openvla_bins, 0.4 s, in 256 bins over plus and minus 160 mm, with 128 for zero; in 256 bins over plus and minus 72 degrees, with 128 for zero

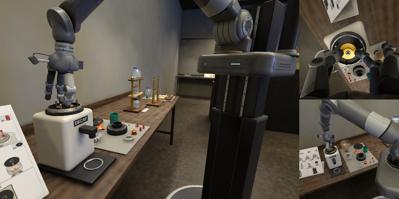R -318 3 569, -9 98 16, -71 -18 68, 32, tips 0 -29 176, 30 102 173, 0 27 178, -30 102 173. Base. Camera 388, 3 -98 -21

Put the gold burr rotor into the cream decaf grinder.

128 128 128 128 128 128 78 128 120 129 128 139 119 128 140 130 128 139 119 128 128 128
